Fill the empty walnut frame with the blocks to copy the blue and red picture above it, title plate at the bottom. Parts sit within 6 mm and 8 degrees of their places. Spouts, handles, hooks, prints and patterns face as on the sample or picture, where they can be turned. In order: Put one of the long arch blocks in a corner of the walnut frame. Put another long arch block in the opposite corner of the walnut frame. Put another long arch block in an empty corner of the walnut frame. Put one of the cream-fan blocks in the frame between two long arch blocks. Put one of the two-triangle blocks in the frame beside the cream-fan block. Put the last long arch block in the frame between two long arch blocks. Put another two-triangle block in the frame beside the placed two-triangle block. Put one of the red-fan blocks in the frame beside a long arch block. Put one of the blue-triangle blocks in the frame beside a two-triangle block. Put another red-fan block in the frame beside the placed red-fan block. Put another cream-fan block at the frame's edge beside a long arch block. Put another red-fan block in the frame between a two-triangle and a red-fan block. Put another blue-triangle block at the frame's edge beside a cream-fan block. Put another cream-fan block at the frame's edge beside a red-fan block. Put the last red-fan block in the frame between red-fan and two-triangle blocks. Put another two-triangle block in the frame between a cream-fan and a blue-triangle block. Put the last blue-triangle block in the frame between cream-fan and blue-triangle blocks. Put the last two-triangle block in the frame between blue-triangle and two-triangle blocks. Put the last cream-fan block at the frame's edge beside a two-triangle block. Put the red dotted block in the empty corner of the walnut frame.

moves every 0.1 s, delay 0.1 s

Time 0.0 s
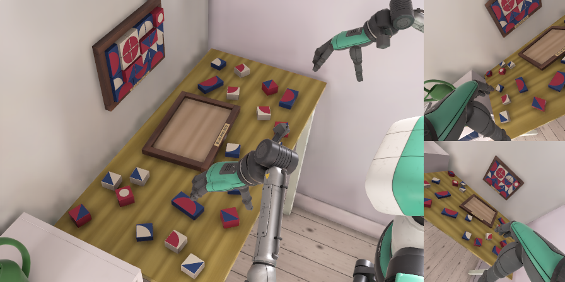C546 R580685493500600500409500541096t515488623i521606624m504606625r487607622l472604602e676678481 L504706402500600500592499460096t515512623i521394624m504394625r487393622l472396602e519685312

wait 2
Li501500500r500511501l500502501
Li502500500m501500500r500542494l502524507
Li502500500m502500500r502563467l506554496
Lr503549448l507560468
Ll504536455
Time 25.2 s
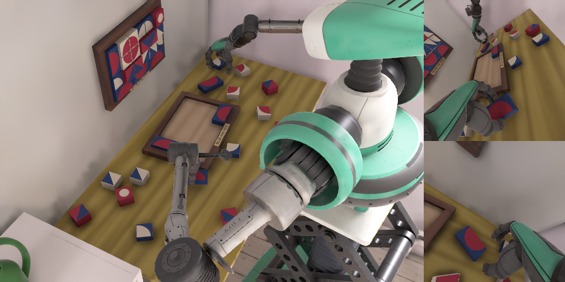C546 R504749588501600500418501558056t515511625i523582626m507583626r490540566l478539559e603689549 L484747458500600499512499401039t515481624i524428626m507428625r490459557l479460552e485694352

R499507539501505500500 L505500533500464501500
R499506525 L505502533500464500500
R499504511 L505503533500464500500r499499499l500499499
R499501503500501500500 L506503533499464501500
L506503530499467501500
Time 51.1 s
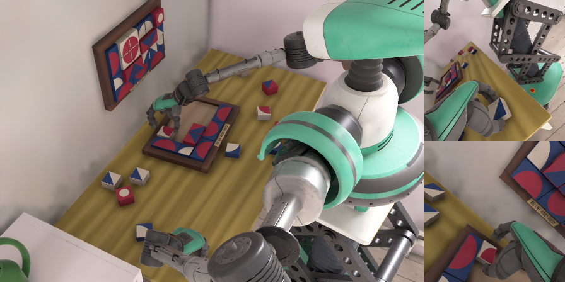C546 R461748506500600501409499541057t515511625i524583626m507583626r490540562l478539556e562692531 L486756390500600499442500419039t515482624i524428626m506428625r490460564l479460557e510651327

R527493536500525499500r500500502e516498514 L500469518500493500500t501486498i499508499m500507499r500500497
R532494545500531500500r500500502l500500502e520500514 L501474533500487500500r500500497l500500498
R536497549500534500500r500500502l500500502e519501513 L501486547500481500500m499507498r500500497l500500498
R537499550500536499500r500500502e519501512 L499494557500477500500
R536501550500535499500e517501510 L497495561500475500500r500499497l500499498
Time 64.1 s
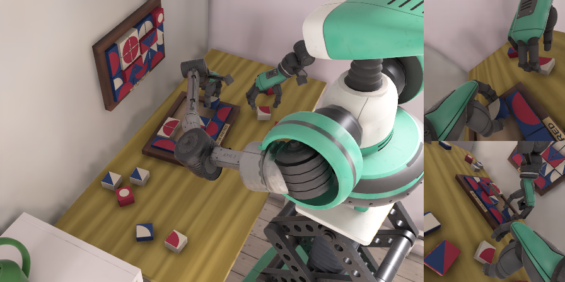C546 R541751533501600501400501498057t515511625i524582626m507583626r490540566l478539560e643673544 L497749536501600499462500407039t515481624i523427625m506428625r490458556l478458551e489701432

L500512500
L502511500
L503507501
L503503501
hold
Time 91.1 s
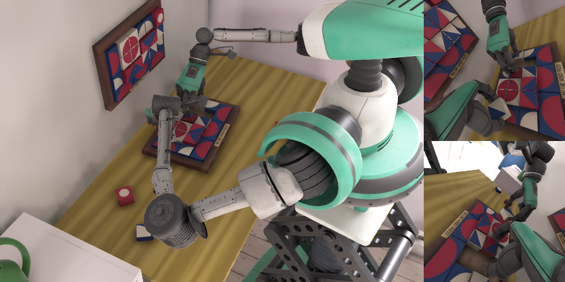C546 R485745527501600498457499410056t515511625i524582626m506582625r490540566l478539560e571690539 L464741492501600499534499406038t515481624i524428625m506428625r490458556l478459552e476701383

R535492546502512500500e541494520 L521500530500480500500
R536492548502513499500e540493516 L521500530501480500500
R536494548501513499500e537494512 L520501530500479500500
R536495548500512500500e535494509 L520501530500479500500
R536497547500512500500 L520501530500480501500
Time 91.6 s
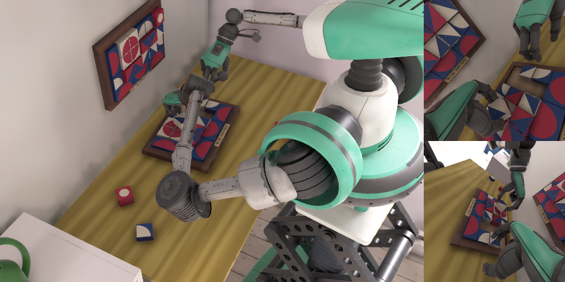C546 R503741552501600501437502422056t515511625i524582626m506582625r490540566l478539560e592686549 L475741508501600499567499426038t515481624i524428625m506428625r490458556l478459551e480706403

R533498544500512500500 L521502530500480501500
R529499539500510500500 L520502530500480500500
R521500529500507499500 L519502527500481500500
R514500519500505499500 L516502523500483501500
R506499508 L512503517500488501500
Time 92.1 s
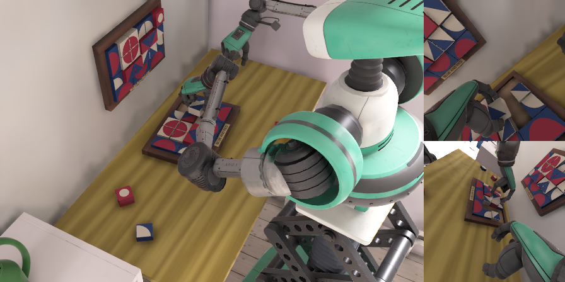C546 R519741573501600500424501435056t515511625i524582626m506582625r490540566l478539560e606684551 L486743525501600499590499457038t515481624i524428625m506428625r490458556l478459551e493707431

R502499502 L508504511500493500500
L504503505501497500500
L501501501501499500500
hold
hold
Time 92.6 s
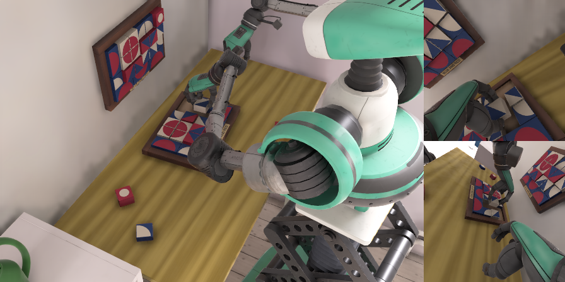C546 R519740573502600501424502436056t515511625i524582626m506582625r490540566l478539560e607684551 L488744528501600500593500464038t515481624i524428625m506428625r490458556l478459551e497707435

L500502500
L500506500501501500500
L500514499
L500520499
L500519500
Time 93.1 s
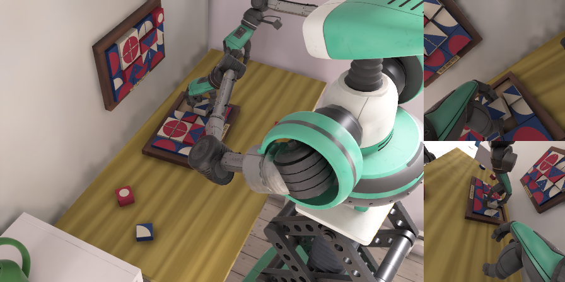C546 R519740573502600501424502435056t515511625i524582626m506582625r490540566l478539560e607684551 L488748527501600501593500463038t515481624i524428625m506428625r490458556l478459551e497708434

L501513500e500502499
L501507500
hold
L500499500t502486498r500499500
hold
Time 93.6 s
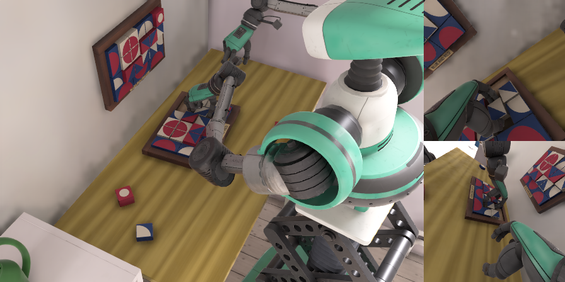C546 R519740573502600501424502435056t515511625i524582626m506582625r490540566l478539560e607684551 L489753528501600501593500463038t515481624i524428625m506428625r490458556l478459551e497710433

hold
hold
L500500500t500493499i500503499m500503499
Lt499500500i500501500m500501500
Lt500501500i500499500m500499500
Lt500501500i500498500m500498500
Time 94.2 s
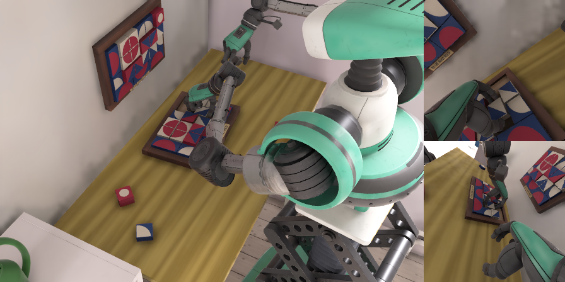C546 R519740573502600501424502435056t515511625i524582626m506582625r490540566l478539560e607684551 L488753528501600501593500463040t515482625i524427625m506428625r490457556l478459551e497710433

L500498500499500497500t500501500i500497500m500497500
L499496500498500495500t500502500i500497500m500497500
L499496500498500494500t500507500i500492500m500492500r500502503l500501501
R500499499 L501497499498500495500t500505500r500503504l501502505
R497494496 L507498497499500497500r500502506l500501504
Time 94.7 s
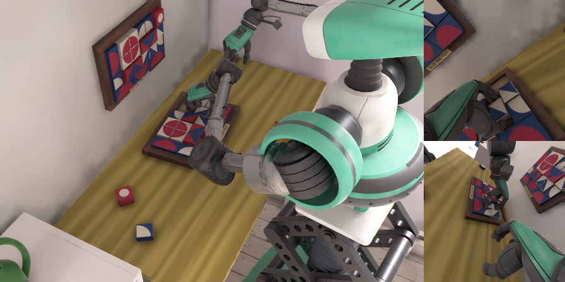C546 R519740573502600501424502435056t515511625i524582626m506582625r490540566l478539560e607684551 L488752528507600499593493463049t515486625i524422626m506422626r490458557l478459551e497709434

R493487491 L512498495i500499500r500500504
R487476482e498490502 L514499494r500500502l500500502
R482467475 L512500495r500500502
R478461470 L508500496r500500502l501500502
R475460467 L504500498r500500502
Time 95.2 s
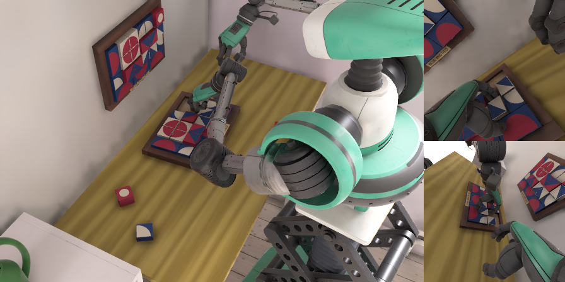C546 R513729565502600501424502436056t515511625i524582626m506582625r490540566l478539560e605680552 L494752525509600498592491463057t515489625i524418625m506417626r490460563l478460557e498711433

R476462469 L501499500r500500502l500500502
R479468473 L499497500r500500502
R485477480 L498491501501500502500l500500501
R491486487 L498486501501500504500
R496493494 L500483500501500504500l501501501
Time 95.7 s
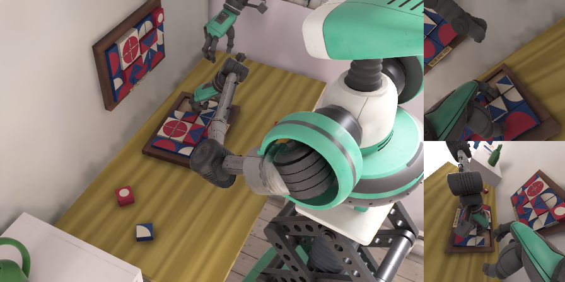C546 R503714552502600501423502436056t515511625i524582626m506582625r490540566l478539560e598676552 L494750525508600499593492463057t515489625i524418625m506417626r490460566l478460559e498710433

R499498498 L501484500501500504500
L500485500501500504500
R500500500 L501486500500500503500
L500490500
hold
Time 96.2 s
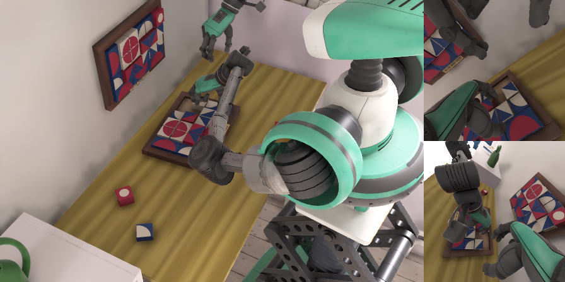C546 R501712550502600501423502436056t515511625i524582626m506582625r490540566l478539560e597676552 L494741525501600500593499463057t515489625i524418625m506417626r490460566l479461560e497708434

hold
hold
B499500496
B498499484
B496498467
B493497451
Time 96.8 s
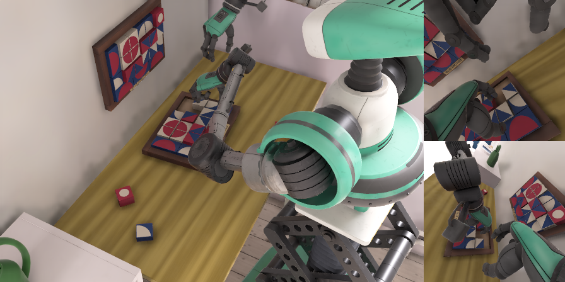C546 R504712552502600501422502437056t515511625i524582626m506582625r490540566l478539560e600676551 L496741527501600500592499461057t515489625i524418625m506417626r490460566l479461560e497708436

B491497440
B491497434
B491497433
B492497437
B493497447
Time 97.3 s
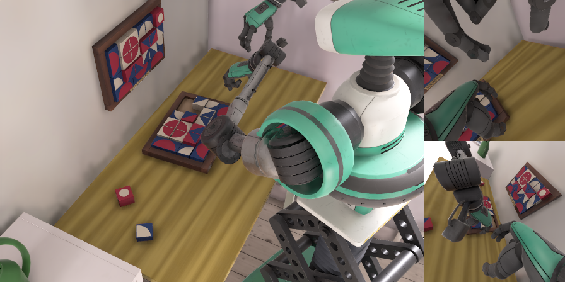C546 R537712564502600500410502455056t515511625i524582626m506582625r490540566l478539560e630676543 L524741542501600499582499442057t515489625i524418625m506417626r490460566l479461560e505708452

B495498462
B497499479
hold
hold
hold
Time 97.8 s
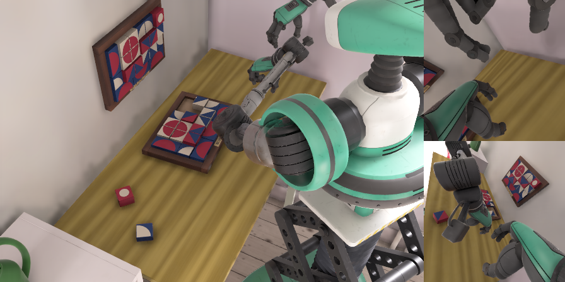C546 R556712568501600500406501467056t515511625i524582626m506582625r490540566l478539560e646676535 L540741547500600499574499433057t515489625i524418625m506417626r490460566l479461560e511708461

hold
hold
hold
hold
hold
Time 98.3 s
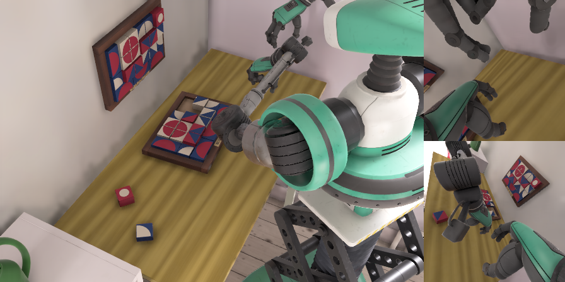C546 R556712568502600500406502467056t515511625i524582626m506582625r490540566l478539560e646676535 L540741547501600499574499433057t515489625i524418625m506417626r490460566l479461560e511708461

L495500493500503500500
L490500484500508500500
L481500472500514500500
L474500460500519500500
L468501451500524500500e447504444
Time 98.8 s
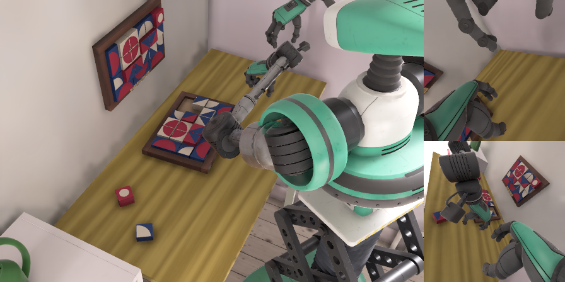C546 R556712568502600500406501467056t515511625i524582626m506582625r490540566l478539560e646676535 L536741541500600500566499425057t515489625i524418625m506417626r490460566l479461560e503710454

L464502446500526500500e446496434
L463502444499527500500e450488426
L464501443499528500500e457478422
L464501444499528499500
L463502444499527499500
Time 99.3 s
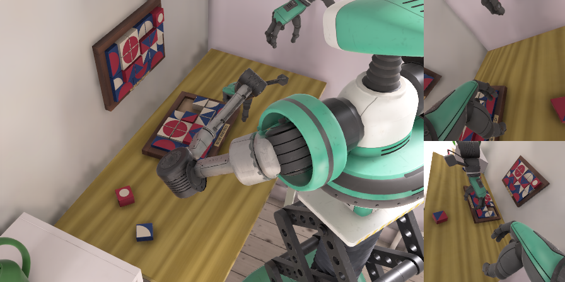C546 R555712568502600500406502467056t515511625i524582626m506582625r490540566l478539560e646676535 L517742513499600500524500403057t515489625i524418625m506417626r490460566l479461560e476707418

L462503444499528499500
R500500499 L463503445500528499500
R500503494500497500500 L464502447500526499500
R500506489500493500500 L465503448500525500500
R500512480500487500500 L465504450500525500500
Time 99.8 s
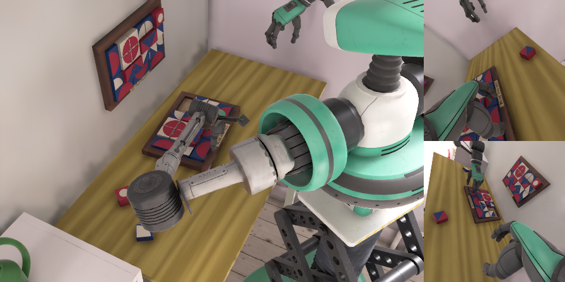C546 R555712567502600500406502465056t515511625i524582626m506582625r490540566l478539560e646676535 L499744483500600499473499404057t515489625i524418625m506417626r490460566l479461560e469680381

R499517470500481500500 L464504450500525499500
R499523461500476500500 L463505449499525499500
R498526455500472500500 L462505447500526500500
R498530451499470500500 L462506445500527500500
R498532450499470500500e490513499 L462506444500528499500
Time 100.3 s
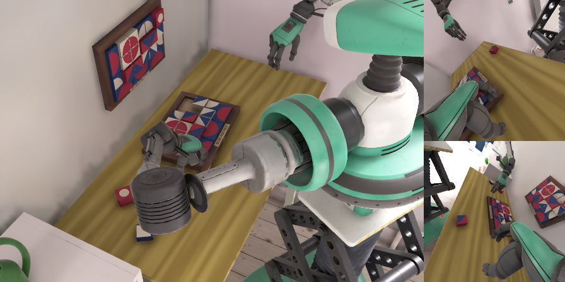C546 R555722550501600501425502433056t515511625i524582626m506582625r490540566l478539560e645682535 L481746456499600499433499426057t515489625i524418625m506417626r490460566l479461560e475660367

R499534451500470500500e487513499 L462507444499528499500
R498535451500470500500e484515498 L462507444499528500500
R498535453499471500500e481516497 L464507447499526500500
R499533457499474500500 L467507452499524500500
R499526466500480500500 L474506461499519500500
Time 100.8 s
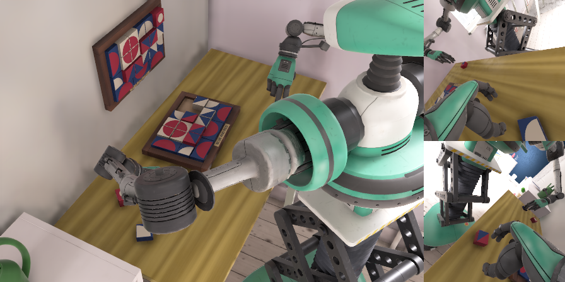C546 R554743521501600501477501403056t515511625i524582626m506582625r490540566l478539560e636691533 L459750424500600500404500471057t515489625i524418625m506417626r490460566l479461560e476658365

R499518477500486500500 L482504473499513500500
R500509488500492500500 L490502485499508500500
hold
hold
hold
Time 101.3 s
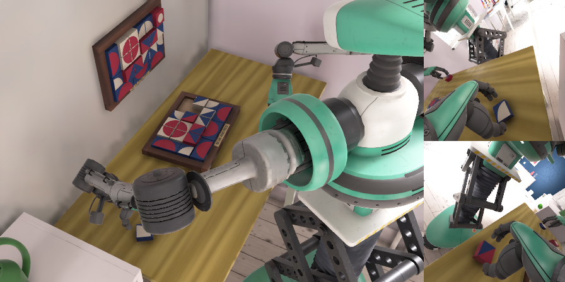C546 R554749513501600501496501400056t515511625i524582626m506582625r490540566l478539560e632694532 L453751414500600500401500489057t515489625i524418625m506417626r490460566l479461560e475659366

hold
R500507500t500503500i500497500m500497500
R500514499499501499500t500504500i500496500m500495500
R501515499t500505500i500495500m500495500
R500511500t500504500i500495500m500495500
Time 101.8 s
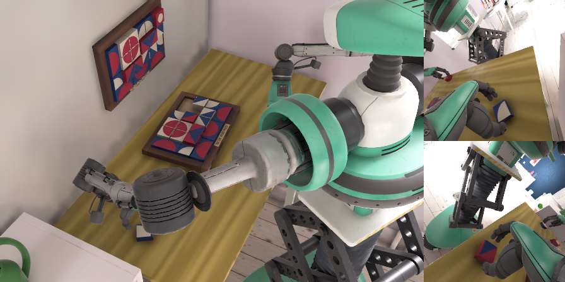C546 R554752513502600500495500400051t515513625i524580626m506580625r490540566l478539560e632695532 L453751414500600500401500489057t515489625i524418625m506417626r490460566l479461560e475659366

R500506500t500504500i500494500m500495500
R500502500t500504500i500494500m500495500
Rt500504500i500494500m500495500
Rt500502499i500498499m500499499
R500499500t500508499i500496499m500498499r500500499l501500499
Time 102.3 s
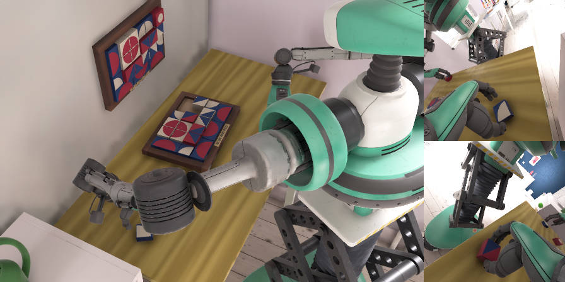C546 R554755513502600500495500400041t515517625i524572626m506573626r490540566l478539560e632696531 L453751414500600500401500489057t515489625i524418625m506417626r490460566l479461560e475659366

R499497500500501500500t501513498i499495499m500496499r500500497l501500497
R494491502500504500500t501514498i499493499m500495499
R487486504501509500500t501514497i499492498m500493498r500500497l501500497
R475483506501518500500i499491498r500500497l501501497
R466483509500525500500r500500497e490494503
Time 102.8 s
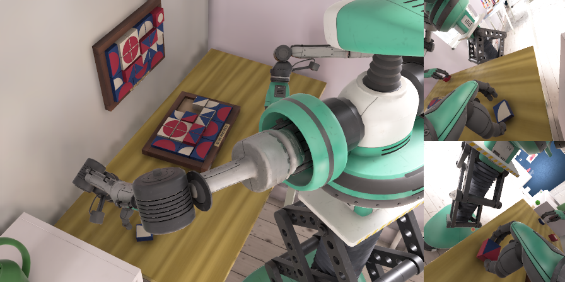C546 R551752513502600500488501401039t515519624i524572626m506573625r490540563l479539557e631695532 L453751414500600500401500489057t515489625i524418625m506417626r490460566l479461560e475659366

R458483511500530501500t501514498r500500497l500500498e487494503
R453484512500534501500r500500497l500500498e484495502
R451486513500535501500
R451489513501535500500
R451491513501536500500r499501498l500501499
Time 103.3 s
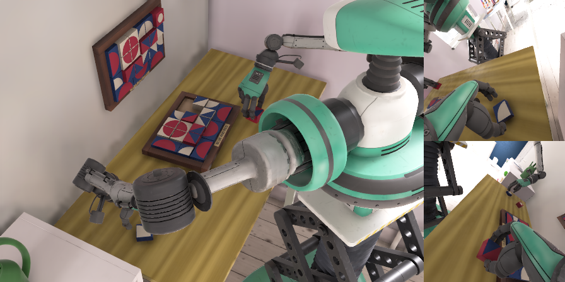C546 R529744519502600500437501422039t515518624i524572625m506572625r491540559l479540553e623693533 L453751414500600500401500489057t515489625i524418625m506417626r490460566l479461560e476659366

R451493512501536501500 L500500499
R451494512501536501500
R451496512501535501500r500501499l500501499
R451499513501535501500e465490491
R452501513501535501500e461490486
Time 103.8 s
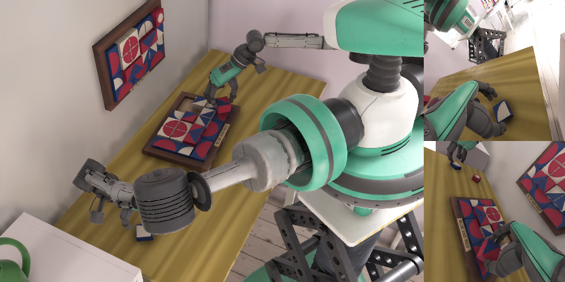C546 R503741526502600500403502476039t515518624i524572625m506572625r490541557l478541552e608690530 L453751414500600500401500489057t515489625i524418625m506417626r490460566l479461560e476659366

R455502512501533501500r500502499e460492482
R460503510502529501500
R471504507502522501500
R481504505501514501500
R491503503501507501500
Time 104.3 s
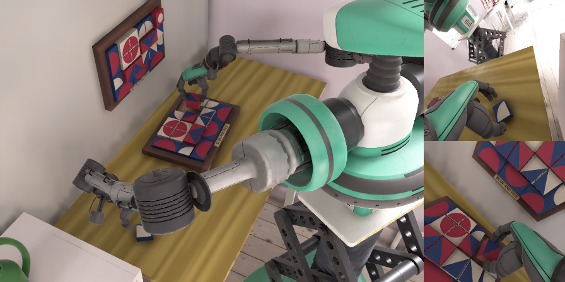C546 R480742532501600501405501533039t515518624i524572625m506572625r490543556l478542551e586686520 L453751414500600500401500489057t515489625i524418625m506417626r490460566l479461560e476659366

hold
hold
hold
R500503500500501500500
R500507500499501499500
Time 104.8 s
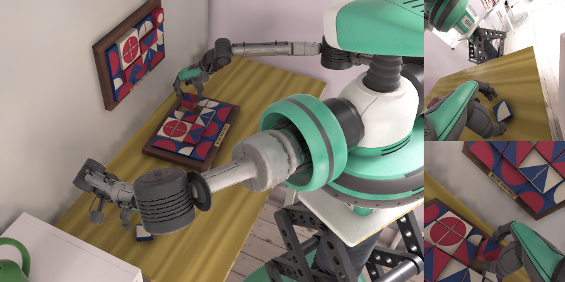C546 R478743533501600501407500536039t515518624i524572625m506572625r490543556l478542551e585686519 L453751414500600500401500489057t515489625i524418625m506417626r490460566l479461560e476659366

R500515500
R500520500
R501519500
R501513500
R501507500
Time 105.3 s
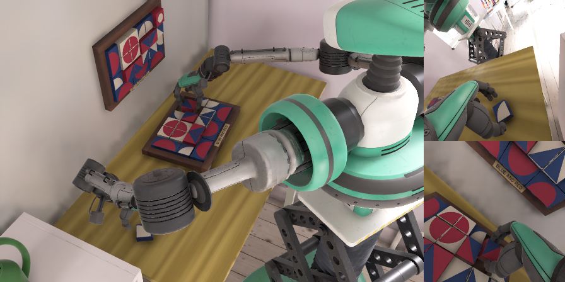C546 R478750533502600500407501537039t515518624i524572625m506572625r490543556l478542551e584689517 L453751414500600500401500489057t515489625i524418625m506417626r490460566l479461560e476659366

hold
hold
R500500500t502511498i500494499m500495499 L501507501t500497500i500503500m500503500
Rt501504500i500498500m500498500 L501514501t500495500i500505500m500505500
Rt500499500i500501500m500501500 L501515500500500501500i500505500m500505500
